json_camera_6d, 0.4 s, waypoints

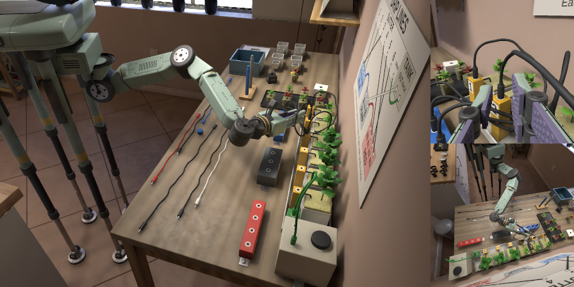R 284 -100 1045, 83 -27 49, 56 50 -66, 21. Base. Camera 724, -1 -78 -63
{"arm": {"position": [0.284, -0.100, 1.045], "rotation": [0.070, -0.822, -0.566, 0.556, 0.503, -0.662], "gripper": 0.021}, "base": [0.000, 0.000, 0.000]}

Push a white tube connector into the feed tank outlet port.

{"arm": {"position": [0.190, -0.059, 0.988], "rotation": [0.437, -0.875, -0.209, 0.643, 0.466, -0.608], "gripper": 0.021}, "base": [0.000, 0.000, 0.000]}
